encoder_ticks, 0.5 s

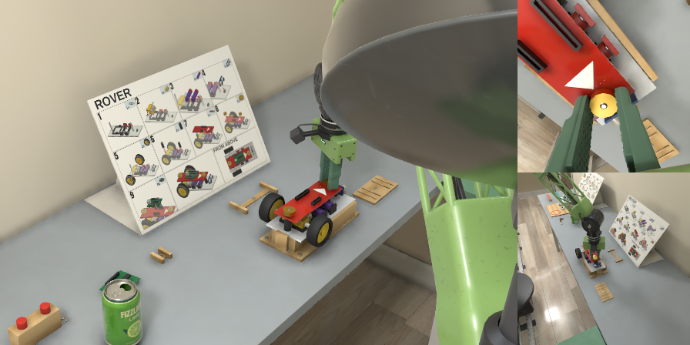R joints 8 42 96 0 42 76, 889 -123 884, 0 0 -100, 100 9 0, 24. Torso joints 570. Base. Camera -384 533 1794, 79 -31 -53, -34 -94 4
2145,2523,3139,2049,2531,2916,24,570,0,0,2048

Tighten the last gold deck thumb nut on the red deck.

2144,2523,3135,2047,2541,3047,0,570,0,0,2048
